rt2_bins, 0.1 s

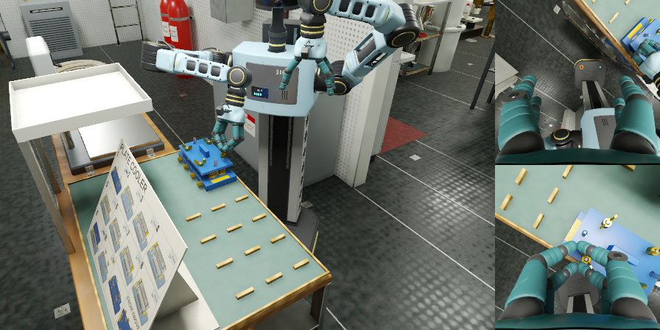R 421 -60 127, 43 -8 -90, -16 -99 1, 0, tips 19 -8 129, 19 6 129, -19 7 129, -19 -7 130. L 371 176 341, 0 0 -100, 0 -100 0, 112, tips 19 66 131, 19 -66 131, -19 -66 131, -19 66 131. Base. Camera 1299 331 710, -78 -28 -56, -33 94 -2

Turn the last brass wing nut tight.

0 130 130 123 128 127 128 255 128 130 126 128 124 126 128 124 127 128 132 127 128 129 128 128 128 128 0 128 128 128 128 128 128 128 128 128 128 128 128 128 128 128
